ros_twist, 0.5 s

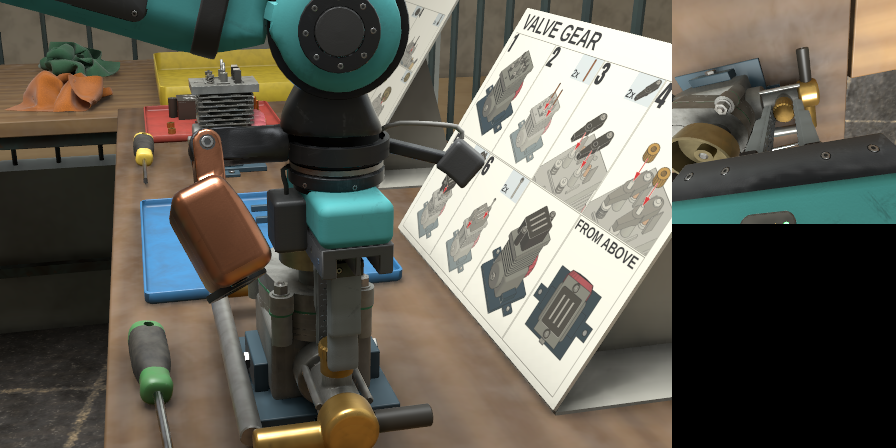R 503 -69 84, 0 0 -100, 5 -100 0, 24. Camera 395 -604 373, 19 92 -35, 98 -20 0

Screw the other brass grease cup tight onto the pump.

twist: {linear: {x: 0.001, y: -0.001, z: 0.000}, angular: {x: 0.00, y: 0.00, z: 0.00}}
gripper: {position: 0.039}
